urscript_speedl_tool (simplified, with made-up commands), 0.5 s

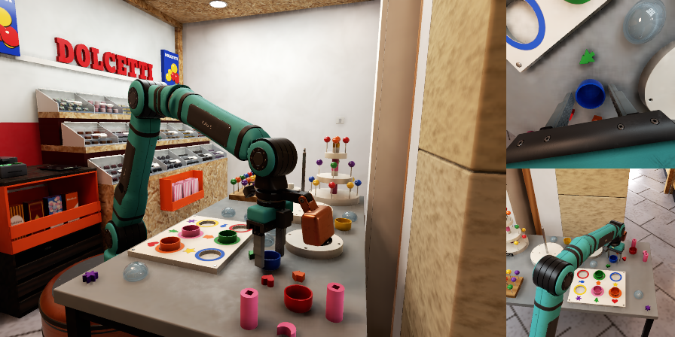R 42 294 624, 0 100 0, 65 0 76, 64. Camera 1101, 0 15 99, 100 -1 0

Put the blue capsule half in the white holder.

speedl(in_tool([-0.001, 0.001, -0.001, -0.01, 0.00, 0.00]), a=5)
rq_move(147)
